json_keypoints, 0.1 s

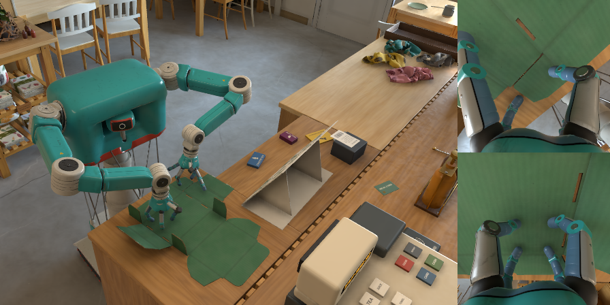R 470 -83 814, 0 0 -100, -58 -81 0, 56, tips 0 -35 123, 38 0 122, 0 35 122, -38 0 122. L 363 113 812, 5 -22 -97, 17 -96 23, 59, tips 0 38 118, 96 0 109, 0 -35 116, -95 0 109. Base. Camera 1348 -644 1973, -55 55 -63, 68 73 5
{"right": {"points": [469.0, -82.7, 934.2, 491.8, -51.9, 814.2, 447.2, -114.0, 814.2], "thumb": [0.0, -34.9, 122.5], "index": [37.6, 0.0, 122.2], "middle": [0.0, 34.9, 122.0], "ring": [-37.5, 0.0, 121.9]}, "left": {"points": [356.1, 139.5, 929.2, 369.3, 74.7, 821.5, 355.9, 150.6, 803.4], "thumb": [0.0, 38.0, 118.1], "index": [95.9, 0.0, 108.7], "middle": [0.0, -34.6, 116.2], "ring": [-95.4, 0.0, 109.3]}, "base": [0.0, 0.0, 0.000]}

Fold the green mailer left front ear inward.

{"right": {"points": [469.3, -83.9, 921.2, 489.9, -55.5, 800.9, 447.8, -114.3, 801.6], "thumb": [0.0, -33.9, 122.5], "index": [32.0, 0.0, 122.6], "middle": [0.0, 32.9, 122.0], "ring": [-32.7, 0.0, 122.3]}, "left": {"points": [355.1, 142.9, 928.6, 370.0, 66.2, 827.7, 355.6, 147.6, 801.1], "thumb": [0.0, 38.0, 118.0], "index": [96.3, 0.0, 109.2], "middle": [0.0, -42.6, 120.2], "ring": [-96.9, 0.0, 107.8]}, "base": [-0.1, 0.0, 0.000]}
